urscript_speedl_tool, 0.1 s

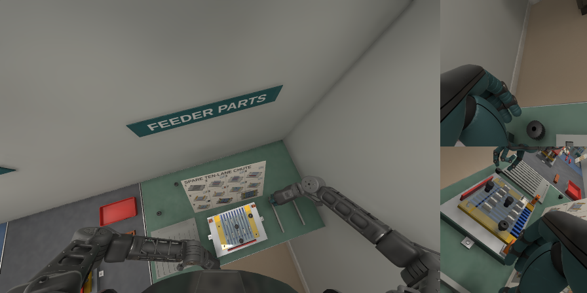R 302 854 32, 0 100 0, -93 0 -38, 28, tips 15 25 124, 24 68 125, 7 69 125, -10 40 66. L -49 940 -258, -1 100 1, -74 -1 67, 36, tips 15 -21 124, 23 -72 125, 6 -72 125, -10 -40 66. Base. Head 0 69. Camera 993, 0 93 36, 100 0 0

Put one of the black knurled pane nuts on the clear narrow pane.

speedl(in_tool([0.000, 0.000, 0.000, 0.00, 0.00, 0.00]), a=5) # right
rq_move(181) # right
set_thumb([0.000, 0.000, 0.000]) # right
set_index([0.000, 0.000, 0.000]) # right
set_middle([0.000, 0.000, 0.000]) # right
set_ring([0.000, 0.000, 0.000]) # right
speedl(in_tool([0.030, -0.007, 0.058, 0.00, 0.00, 0.00]), a=5) # left
rq_move(160) # left
set_thumb([0.000, 0.000, 0.000]) # left
set_index([0.000, 0.000, 0.000]) # left
set_middle([0.000, 0.000, 0.000]) # left
set_ring([0.000, 0.000, 0.000]) # left
set_base([0.000, 0.000, 0.00])
set_head([0.00, 0.00])
